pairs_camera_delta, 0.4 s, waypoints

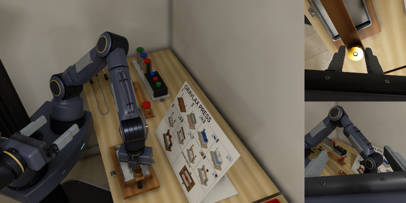R -240 60 694, 49 -55 68, 85 14 -50, 110. L -53 253 1011, 4 74 67, 98 9 -16, 38. Base. Camera 993, -5 -74 -67

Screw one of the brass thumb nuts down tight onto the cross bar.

R: position x=+0 y=+0 z=+0 rotation rx=-0.1 ry=+0.0 rz=+0.0 | L: rotation rx=+0.1 ry=+0.6 rz=+0.5 grip=-18 | base forward=+0 left=+0 turn_left=+0.0
